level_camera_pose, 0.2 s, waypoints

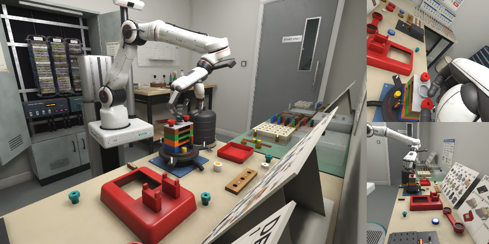R 11 191 698, -3 100 -2, -90 -4 -43, 14, tips 24 42 155, 25 92 156, 9 62 106, -14 57 94, -30 56 84. Base. Camera 361, 0 29 96, 100 -1 0
R503548424497600498410496457014t500500500i500500500m500500500r500500500l500500500 B500500500

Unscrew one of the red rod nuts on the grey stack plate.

R503548425496600499408496462008t500503500i500496500
